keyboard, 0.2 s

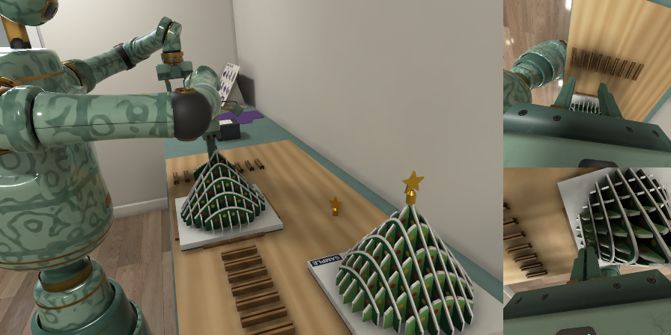R -136 326 886, 0 100 0, 25 0 -97, 2. L -252 195 1105, 0 100 0, 97 0 26, 40. Base. Camera 472, -3 38 93, 100 8 0

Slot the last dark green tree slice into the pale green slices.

R> f12 x2
